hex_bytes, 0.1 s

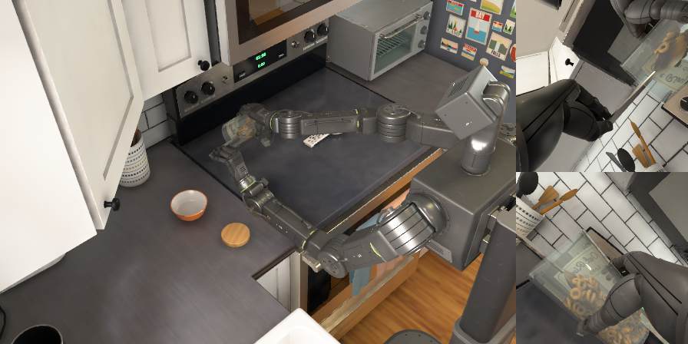R -80 1103 1411, -38 82 44, -59 -58 56, 76, tips 13 -6 104, 17 84 105, 3 82 107, -11 83 103, -23 89 85. L -169 1106 1287, -79 -1 61, -9 99 -10, 0, tips 13 -33 104, 18 -43 106, 4 -43 105, -10 -41 102, -23 -40 92. Camera 1293, -3 68 73, 100 4 0

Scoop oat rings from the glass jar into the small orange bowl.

8008008008008008003EF80080080080080080080080080080080080080080080077D800807800800800FFF800800800800800800800800800800800800800800800
